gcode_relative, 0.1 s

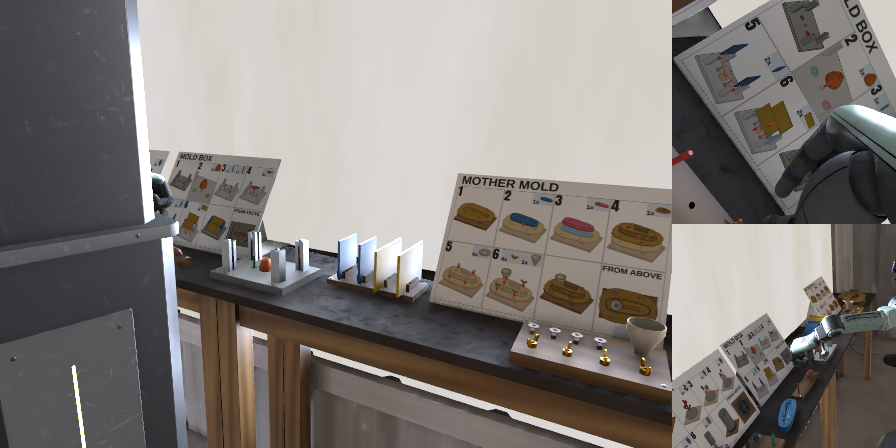R 541 -417 108, -28 -23 -93, 36 -92 12, 10, tips 20 35 149, 21 76 150, 8 52 89, -13 48 80. Base. Camera -681 118 402, 69 -69 -23, -70 -71 1

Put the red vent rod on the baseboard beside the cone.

G91 G1 X19.2 Y7.6 Z-1.4 A-0.1 B-0.2 C-1.6 S9.6
